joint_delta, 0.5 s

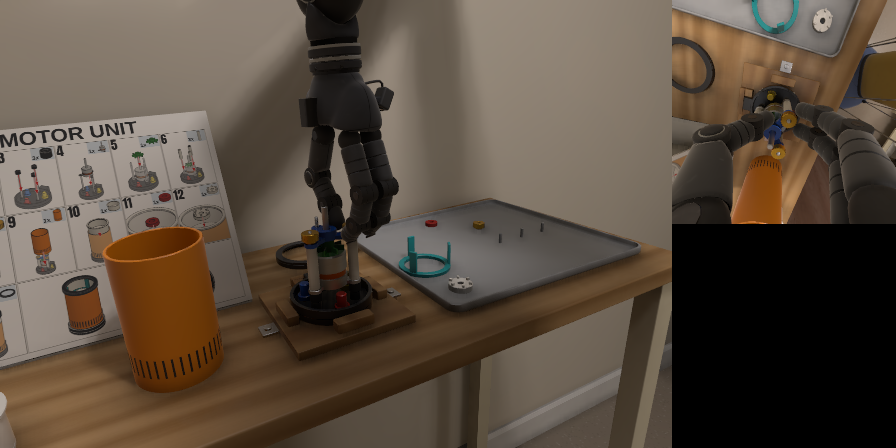R joints 93 27 -116 126 -69 -11 16, 531 -71 131, -1 -1 -100, -99 17 1, 26, tips 0 -25 176, 15 24 178, -15 23 178. Torso joints 893. Base. Camera 163 308 307, 68 -66 -32, -71 -70 -7

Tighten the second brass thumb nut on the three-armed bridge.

R500500500500500500497492t500503500i500496500m500496500
